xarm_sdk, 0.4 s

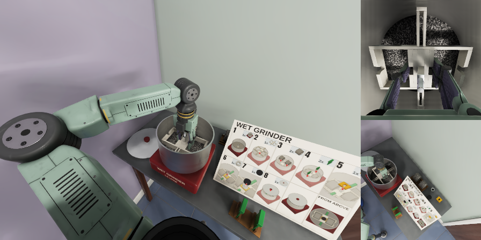R 613 -18 165, 0 0 -100, -50 -87 0, 49. Base. Camera 242 1 580, 78 0 -62, 1 -100 0
arm.set_servo_cartesian([613.1, -17.5, 165.3, 179.9, -0.2, -29.8])
arm.set_gripper_position(350)
base.move(0.0, 0.0, 0.0)

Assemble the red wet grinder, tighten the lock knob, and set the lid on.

arm.set_servo_cartesian([613.1, -17.5, 160.7, 179.9, -0.2, -29.9])
arm.set_gripper_position(283)
